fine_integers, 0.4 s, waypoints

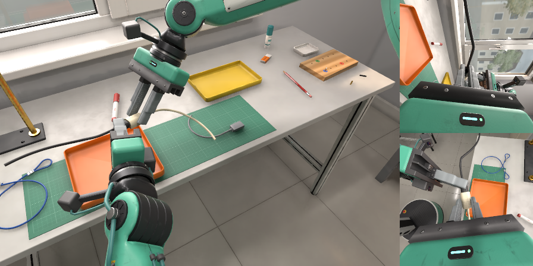R 586 -413 223, 40 52 -76, 83 -56 6, 23. L 611 -370 224, 47 -88 -5, -16 -14 98, 9. Camera 403 -27 588, 10 -69 -72, -99 -14 -1
58644,-41293,22296,-23751,-13037,-9276,2264,61143,-36984,22390,16293,2372,5377,874

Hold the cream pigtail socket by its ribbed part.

58826,-40900,22476,-23621,-13012,-9435,0,61271,-36705,22595,16302,2257,5267,48
